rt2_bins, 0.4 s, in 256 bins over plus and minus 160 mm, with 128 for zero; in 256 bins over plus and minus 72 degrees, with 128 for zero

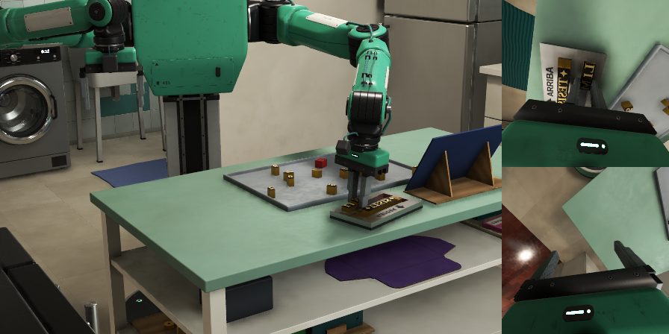R 574 -200 1100, 0 0 -100, 0 100 0, 110. L 763 324 898, -7 -5 -100, -80 -60 9, 20. Base. Camera 2295 -88 1450, -95 11 -29, 12 99 -2

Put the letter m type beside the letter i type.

0 128 128 128 128 128 128 0 128 125 123 132 123 129 255 128 128 128
